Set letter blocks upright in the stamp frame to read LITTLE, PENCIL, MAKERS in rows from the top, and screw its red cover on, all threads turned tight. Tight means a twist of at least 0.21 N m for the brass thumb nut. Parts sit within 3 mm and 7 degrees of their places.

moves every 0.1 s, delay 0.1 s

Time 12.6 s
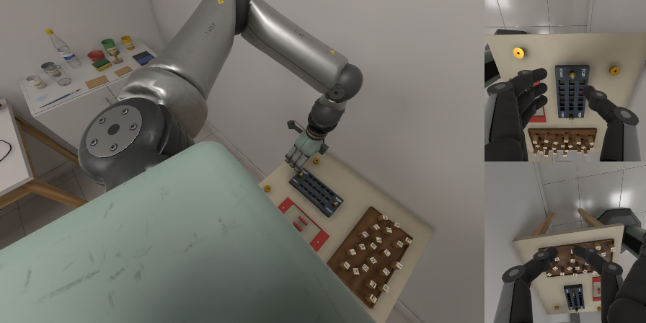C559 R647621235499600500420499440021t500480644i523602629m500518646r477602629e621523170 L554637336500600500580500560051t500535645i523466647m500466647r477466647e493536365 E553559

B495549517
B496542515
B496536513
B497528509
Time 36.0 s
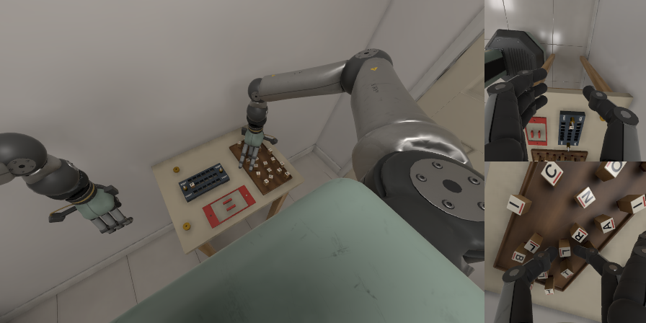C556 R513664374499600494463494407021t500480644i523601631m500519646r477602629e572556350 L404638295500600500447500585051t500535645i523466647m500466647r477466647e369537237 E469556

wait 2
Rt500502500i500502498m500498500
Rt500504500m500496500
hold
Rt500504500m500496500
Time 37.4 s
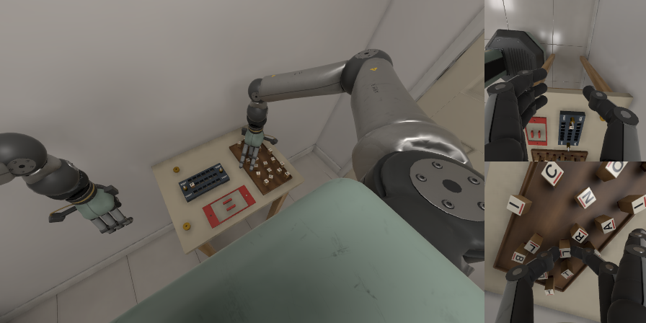C556 R514664374499600494463494407011t500485644i523592638m500513646r477597634e573556350 L404638295500600500447500585051t500535645i523466647m500466647r477466647e369537237 E469556

R500480499r500493505
R500474499i500499500
R497474497500505500500r500495503
R490479494501513501500i500497502
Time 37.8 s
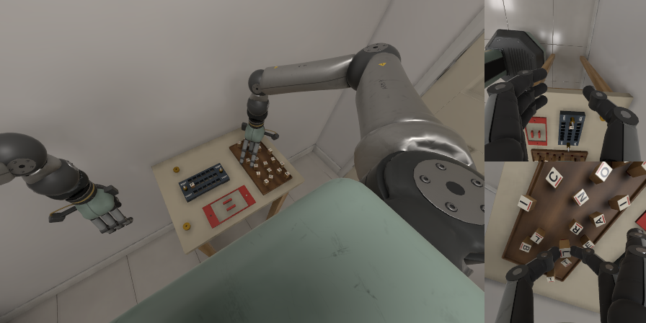C556 R514657374499600494463494407011t500485644i523589640m500513646r477589640e574553350 L404638295500600500447500585051t500535645i523466647m500466647r477466647e369537237 E469556

R480487489501526502500i500495503
R469494485501540503500r500497502e489502503
R462498481500548504500i500498501
R461499481499551504500i500498501
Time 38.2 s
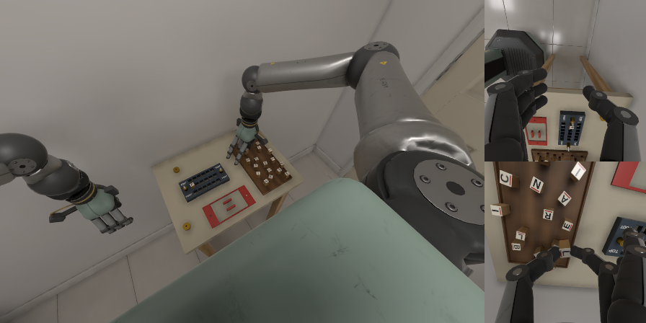C556 R505651370494600497431494428011t500485644i523584642m500513646r477585642e573553350 L403638295500600500447500585051t500535645i523466647m500466647r477466647e369537237 E469556

R462500481498551505500r500500499
R462499481498550506500
R463499481497550507500i500498501r500500499e481511503
R462499481495551508500r500496502e479510503
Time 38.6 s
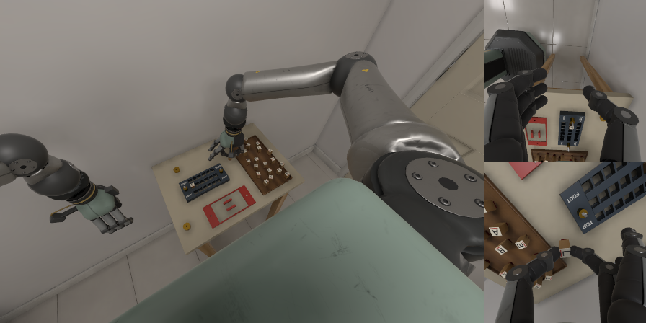C556 R486651361487599503401486504011t500485644i523583643m500513646r477584642e566558351 L404638295500600500447500585051t500535645i523466647m500466647r477466647e369537237 E469556

R462499481494551509500r500494503
R462499481494550509500
R468504483494543508500
R479511488495529506500
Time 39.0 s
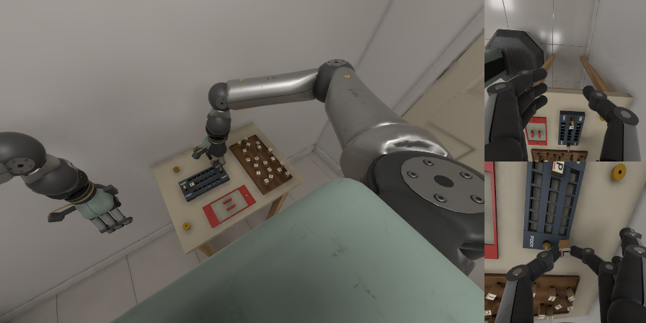C556 R469651354478597508433480571011t500485644i523582644m500513646r477579645e557563352 L404637295500600500447500585051t500535645i523466647m500466647r477466647e369536237 E469556

R489515493497517504500
R496515498
R500512499
R501508499
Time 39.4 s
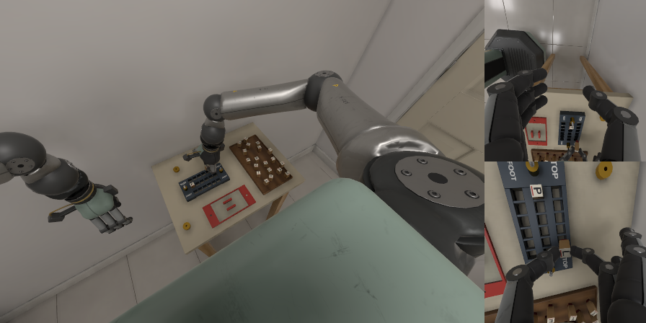C556 R465656352476597509450480585011t500485644i523582644m500513646r477578645e553569351 L404637295500600500447500585051t500535645i523466647m500466647r477466647e369536237 E469556

hold
R501501499
hold
hold
